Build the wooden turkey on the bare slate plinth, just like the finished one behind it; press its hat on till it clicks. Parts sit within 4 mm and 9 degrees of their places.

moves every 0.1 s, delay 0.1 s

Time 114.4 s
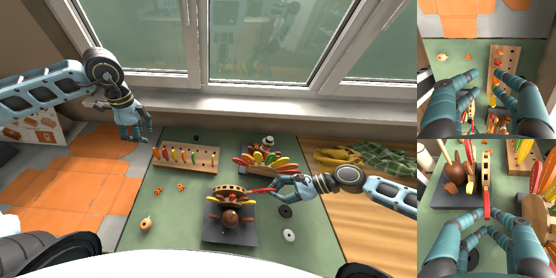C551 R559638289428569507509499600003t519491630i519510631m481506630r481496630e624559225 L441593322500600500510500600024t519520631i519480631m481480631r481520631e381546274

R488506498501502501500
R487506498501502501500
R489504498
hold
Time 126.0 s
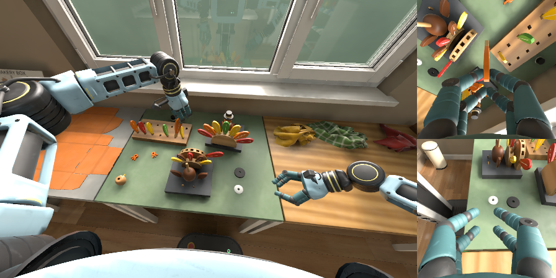C551 R560628288428569510511498599023t519480631i519520631m481520631r481480631e624557218 L473605355508599507444499583003t519510630i519490630m481495631r481506631e409548298

L584514456492537517500
L582515456494537517500
L576516459496534517500
L567517463498531515500
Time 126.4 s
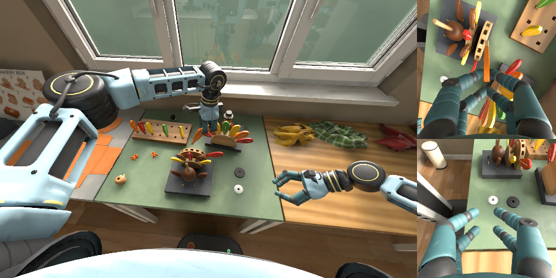C551 R560628288428569510511498599023t519480631i519520631m481520631r481480631e624557218 L498610341490599498480500598003t519510630i519490630m481495631r481506631e434547305

L549521472500524512500
L531523481500518508500
L512523489
L500520495500506502500
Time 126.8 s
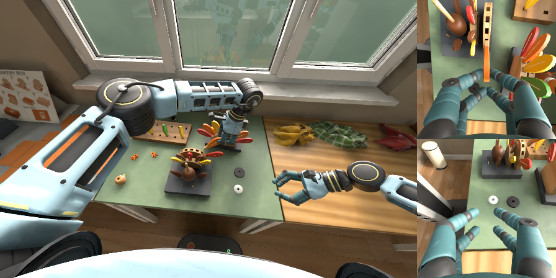C551 R560628288428569510511498599023t519480631i519520631m481520631r481480631e623557218 L513616333476597501506500600003t519510630i519490630m481495631r481506631e455550303

L495514498
L494509499
L495505499
hold
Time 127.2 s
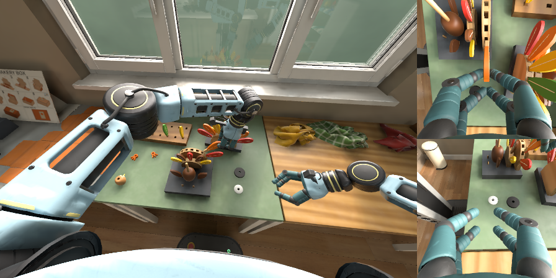C551 R560628288428569510511498599023t519480631i519520631m481520631r481480631e623557218 L513621333475597502510500600003t519510630i519490630m481495631r481506631e457552302

L497501500
hold
hold
hold
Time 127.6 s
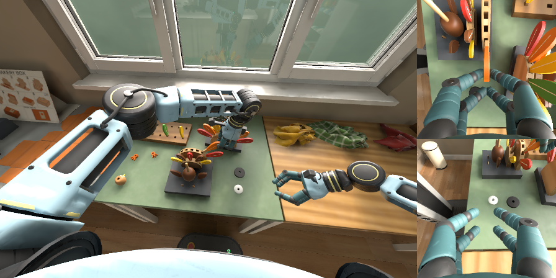C551 R560628288428569510511498599023t519480631i519520631m481520631r481480631e623557218 L512621333475597502510500600003t519510630i519490630m481495631r481506631e456553303

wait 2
L497501497
L496502496
L495504496
L495504497
L495504498
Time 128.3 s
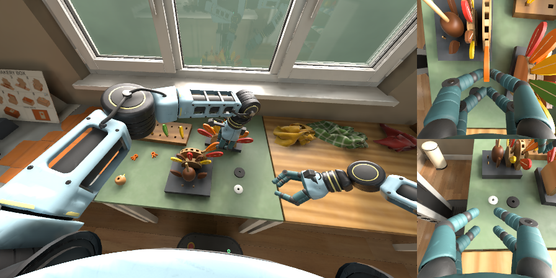C551 R560628288428568510511498599023t519480631i519520631m481520631r481480631e623557218 L511622332475597502510500600003t519510630i519490630m481495631r481506631e455553303

L494504499
L493506499
L491507500
L489509500
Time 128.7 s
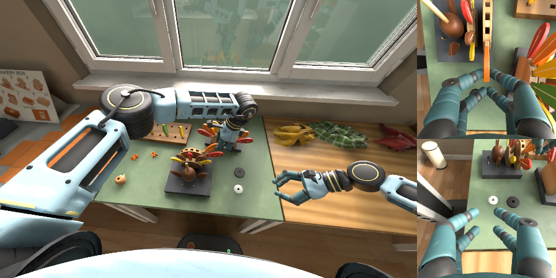C551 R560628288428568510511498599023t519480631i519520631m481520631r481480631e623557218 L510624332475597502510500600003t519510630i519490630m481495631r481506631e454553303

L488510500500501500500
L490508499
L494505499
L497502499
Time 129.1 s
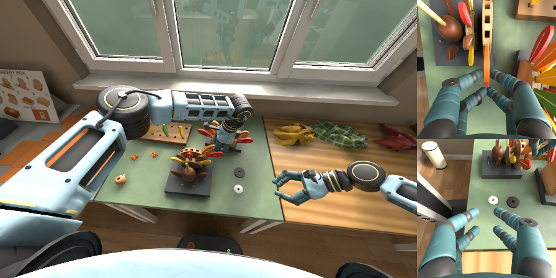C551 R560628288428568510511498599023t519480631i519520631m481520631r481480631e623557218 L507627332475597502510500599003t519510630i519490630m481495631r481506631e451554304

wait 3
Lt500491496i500516492m500516491r500484491
L499499499t500497499i500506498m500506498r500494498
Lt500501500i500499500m500499500r500501500
L500498499t500503500i500497500m500497500r500503500
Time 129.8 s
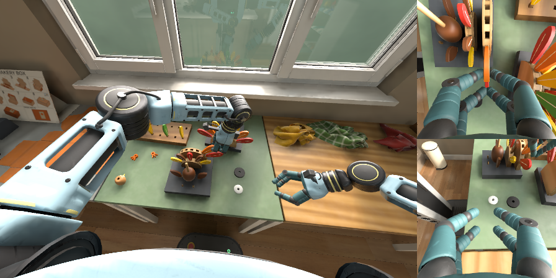C551 R560628288428568510511498599023t519480631i519520631m481520631r481480631e623557218 L507627332475597502511500599005t519511630i519490631m481494631r481506631e451554304

L503494499t500505500i500495500m500495500r500505500
L508488498500499499500t500513500i500488500m500486500r500514500
L510478498500497498500t500509501i500490500m500486500
L509471500500493497500i500494500
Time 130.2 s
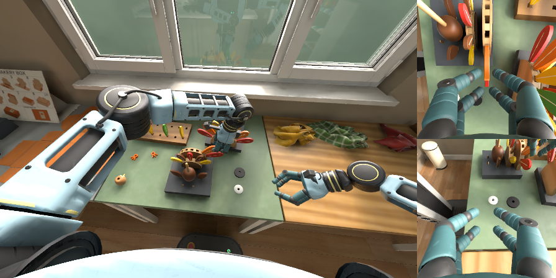C551 R560628288428569510511498599023t519480631i519520631m481520631r481480631e624557218 L508625332475597502510500599022t519520630i519482631m481486631r481515631e452554304

L496473508500486494500
L481480517500477491500
L463490529502467487500
L450496538503458484500
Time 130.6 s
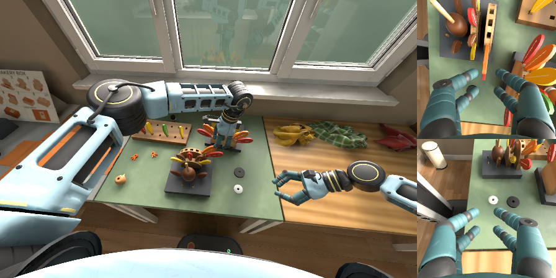C551 R560628288428568510511498599023t519480631i519520631m481520631r481480631e623557218 L507618335482598499494500600028t519522631i519478631m481478631r481522631e449551304

L442501544506453482500
L438504546508450481500
L437506546511449483500
L436507546513449484500
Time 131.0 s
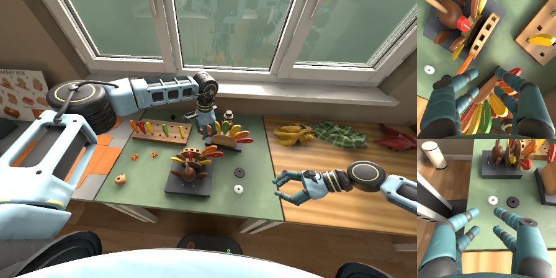C551 R560628288428568510511498599023t519480631i519520631m481520631r481480631e624557218 L491618349501600501448500585028t519522631i519478631m481478631r481522631e431552305

L437508545515449487500
L440508544517451489500
L447509539516456492500
L455509533514463494500
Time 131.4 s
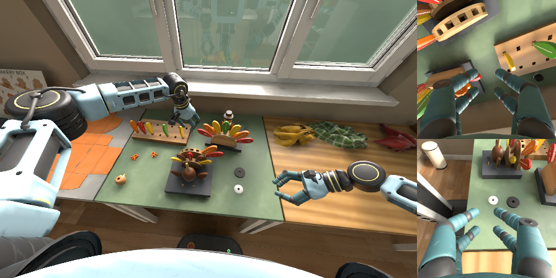C551 R560628288428568510511498599023t519480631i519520631m481520631r481480631e624557218 L471621365510597522409500541028t519522631i519478631m481478631r481522631e411554300

L467510524511473496500
L478510516508482498500
L488508508
L494506503502495500500
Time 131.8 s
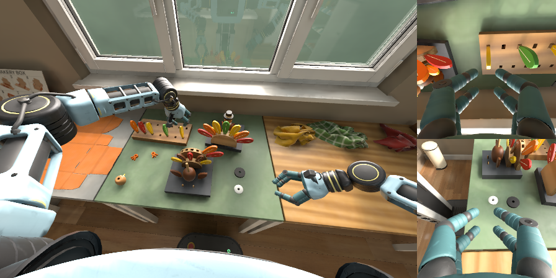C551 R560628288428569510511498599023t519480631i519520631m481520631r481480631e624557218 L463624372507594533402501518028t519522631i519478631m481478631r481522631e408555298

L497504500
L499503499
hold
hold
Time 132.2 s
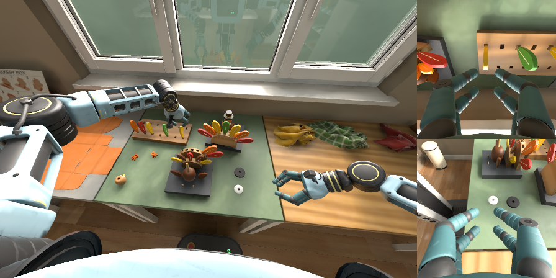C551 R560628288428569510511498599023t519480631i519520631m481520631r481480631e624557218 L462625372506594534401500516028t519522631i519478631m481478631r481522631e408556298

hold
hold
L501510500500501500500t500495500i500505500m500505500r500495500e505500502
L502518500500501501500e509504504
L502522500t500495500m500505500r500495500
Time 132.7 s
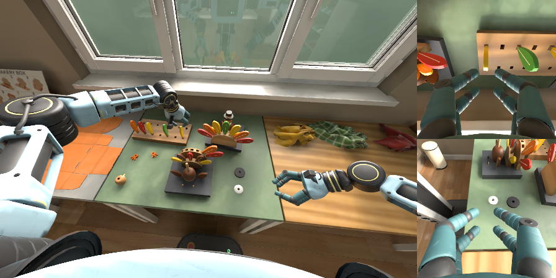C551 R560628288428569510511498599023t519480631i519520631m481520631r481480631e624557218 L462627372506594534401500516024t519520631i519480631m481480631r481520631e408556299

L501519500t500495500i500505500m500505500r500495500
L500512500t500495500m500505500r500495500
L499506499t500495500i500504500m500505500r500495500
Lt500495500i500505500m500505500r500495500
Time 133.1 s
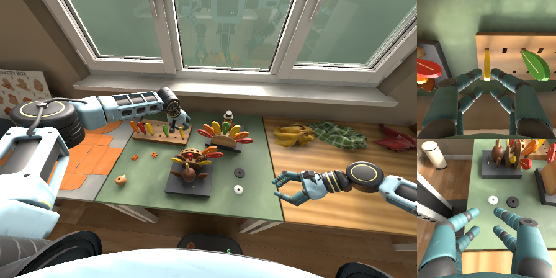C551 R560629288428569510511498599023t519480631i519520631m481520631r481480631e624557218 L462633373505594534401499516012t519514631i519485631m481486631r481514631e410559299

Lt500495500m500505500r500495500
L499500499t500495500i500505500m500505500r500495500
Lt499500500i500499500m500505500r500495500
Lt500501499m500505500r500495500
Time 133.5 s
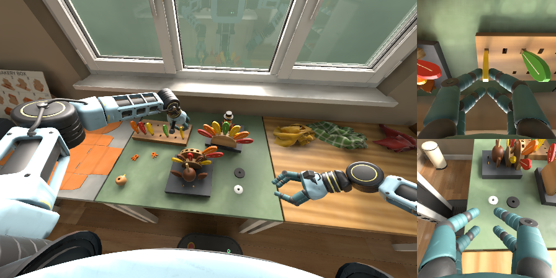C551 R560629288428569510511498599023t519480631i519520631m481520631r481480631e624557218 L462634373505594534401499516006t519510632i519488632m481492631r481508631e411559299

Lt500493497i500510496m500507497r500493497
Lt500487495i500519492m500514492r500486492
Lt500483492i500524488m500520487r500479487
Lr500480488
